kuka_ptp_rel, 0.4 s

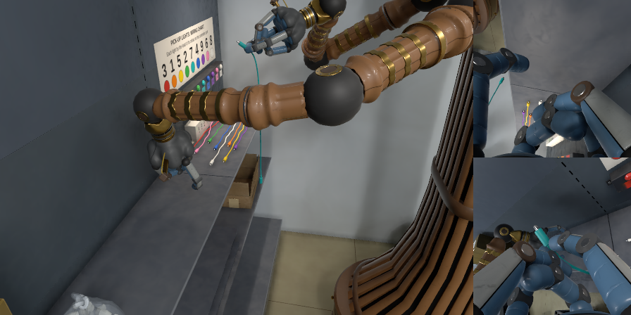R joints 20 55 -71 136 10 -92 -124, 636 130 1420, 82 44 -36, -35 -11 -93, 0, tips 0 21 147, 8 -1 177, 0 -23 110, -13 0 179. L joints 51 77 -92 66 102 -77 -110, 796 377 1105, 0 -40 -92, 52 78 -34, 0, tips 0 -20 144, 54 0 179, 0 24 102, -54 0 179. Torso joints 553. Base. Camera 399 1190 1641, 24 -84 -48, -97 -24 -5

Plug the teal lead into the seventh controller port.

R: PTP_REL {A1 10.01, A2 -5.72, A3 -8.50, A4 2.10, A5 -5.38, A6 0.20, A7 -0.83}
L: PTP_REL {A1 -0.02, A2 -0.01, A3 0.01, A4 -0.08, A5 0.01, A6 -0.01, A7 -0.05}
L: SET_thumb({thumb_x 0.0, thumb_y 0.0, thumb_z 0.7})
